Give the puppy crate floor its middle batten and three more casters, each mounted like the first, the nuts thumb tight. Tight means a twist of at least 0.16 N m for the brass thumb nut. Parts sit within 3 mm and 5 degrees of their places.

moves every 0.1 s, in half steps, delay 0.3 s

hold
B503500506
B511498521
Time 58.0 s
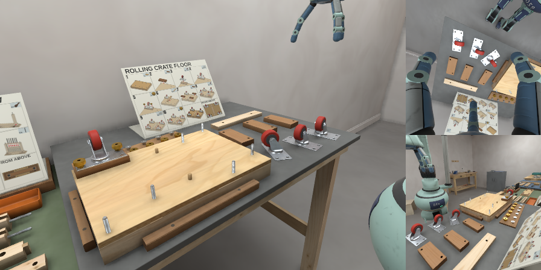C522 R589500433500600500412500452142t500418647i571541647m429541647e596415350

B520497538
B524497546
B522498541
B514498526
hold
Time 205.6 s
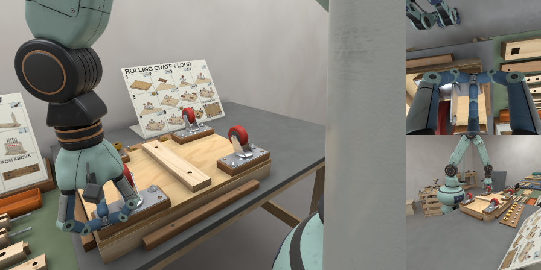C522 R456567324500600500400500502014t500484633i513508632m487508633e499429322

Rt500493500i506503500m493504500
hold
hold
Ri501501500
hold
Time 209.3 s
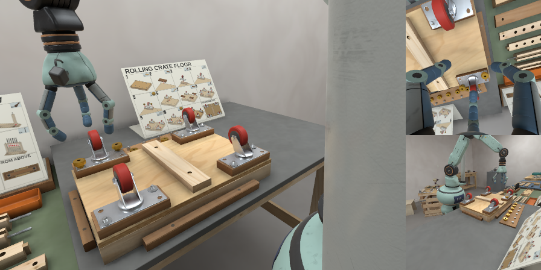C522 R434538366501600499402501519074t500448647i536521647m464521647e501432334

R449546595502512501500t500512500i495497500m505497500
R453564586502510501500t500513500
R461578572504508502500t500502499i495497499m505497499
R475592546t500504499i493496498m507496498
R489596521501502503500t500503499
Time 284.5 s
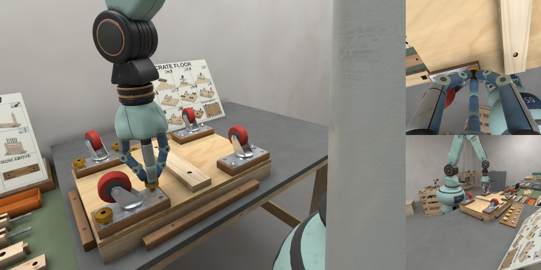C522 R471559346500600500599500486009t500488647i511507647m490507647e514423328

R500494500500386500500i498497499m501500499
R500498500500384500500i497497499m502500499
R500500500500384500500i498498499m502500499
R500500500500384500500
R500500500500384500500
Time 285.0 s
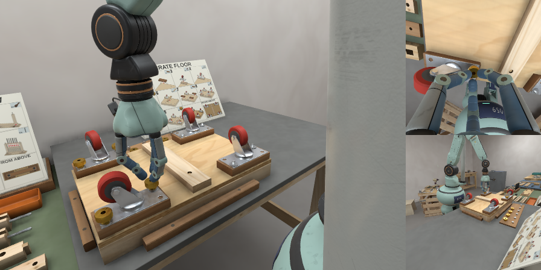C522 R471557346500600500585500553012t500488647i513508648m487506648e515422328

R500502500500382500500
R500502500500382500500
R500500500501382498500
R500500500501384498500
R500500500498382499500
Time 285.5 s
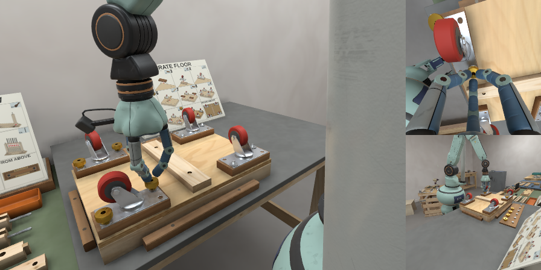C522 R471557346500600501501499600010t500488647i512507647m489506647e515422328

R500500500498382499500
R500500500500382500500
R500500500501382498500
R500500500501382498500
R500500500500382500500
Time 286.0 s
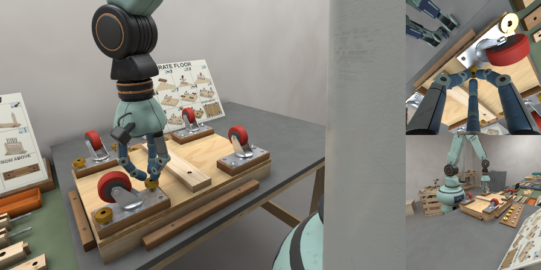C522 R471557346500600500410500544010t500488647i512507647m489506647e515422328

R500500500500382500500
R500500500501384498500
R500500500501382498500
R500500500498382499500
R500500500498384499500
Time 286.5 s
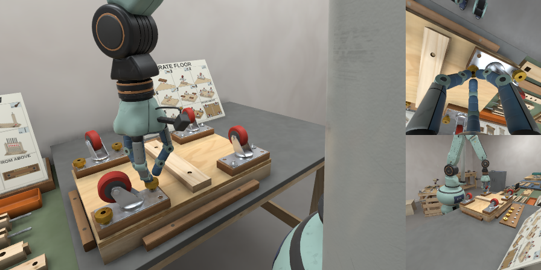C522 R471557346500600501429500430010t500488647i512507647m489506647e515422328

R500502500500382500500
R500502500500384500500
R500504500500382500500
R500508500500390500500
R500512500500432500500
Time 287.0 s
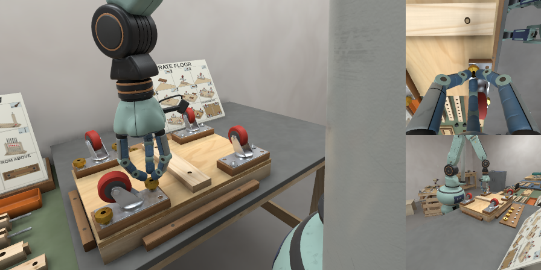C522 R471557346500600500532500405010t500488647i512507647m489506647e515422328

R500514500500486500500
R502512501500546500500
R500510500502594501500i499500500
R500510500502616501500t500500499
R500510500500620500500
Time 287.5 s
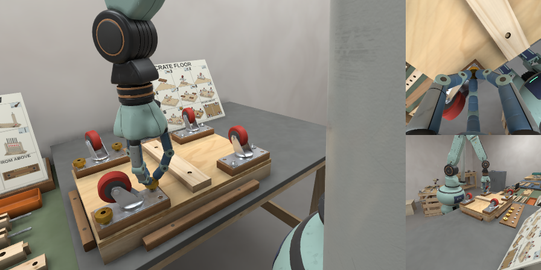C522 R471559346500600500578500437009t500487647i512506646m489506646e514423329

R500510500500620500500
R499510502500620500500i499503501m499501501
R500510500500620500500
R500510500500618500500
R500510500500620500500i498504501
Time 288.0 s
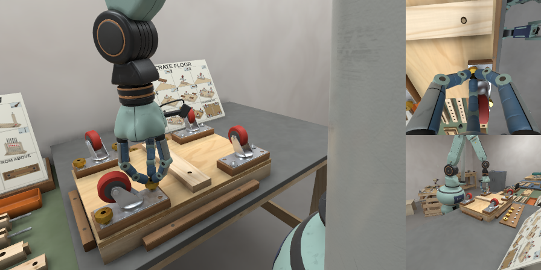C522 R471559346500600501482501402009t500486647i512505646m489506646e514423328

R500510500500620500500m499502501
R500510500500620500500t500502499
R500510500500620500500i499505501
R500510500500620500500t500502500
R500510500500620500500i499505502
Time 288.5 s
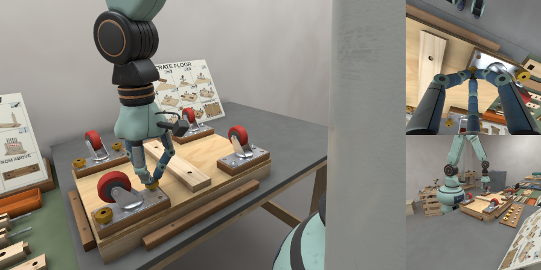C522 R471559346500600500407500463009t500486647i511504646m489506646e514423329

R498510499500622500500i499506502m500502502
R498510499500620500500
R499510502500618500500i500506502
R499510502499620502500m501501501
R500510500499620502500t500501499
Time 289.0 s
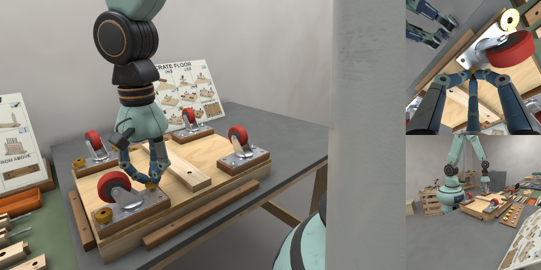C522 R472559346500600501434499575009t500487647i510505646m488507646e514423328

R500512500499622502500i501506501
R497512501500622500500
R499512502500620500500i502506501
R499510502499620502500m500500501
R500510500499620502500i503503502
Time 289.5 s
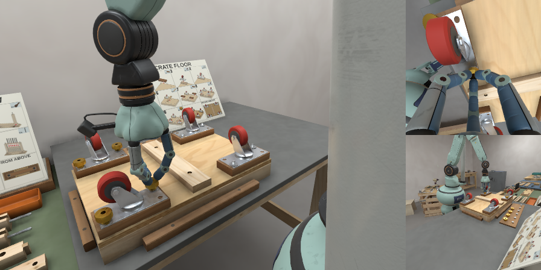C522 R472559346500600501539499592008t500488646i510506647m489507647e514423328

R499510502500622500500
R499510502502612501500i503502502
R499510502502570501500
Rt500499501i503501502
R499510502500506500500m499500502
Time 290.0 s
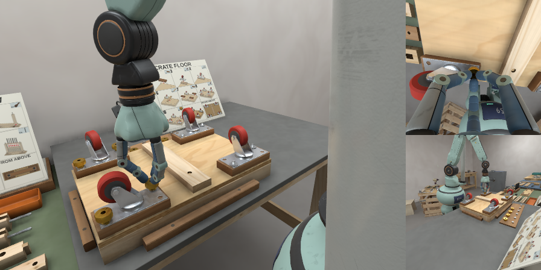C522 R472559346501600500600499506009t500488646i510509646m490507646e514423329

Ri504501502
Rt500499500i504500502m498499501
R499504502
R499496502500494500500t500499500
R499492502500452500500i504500501
R499490502500408500500i501499500
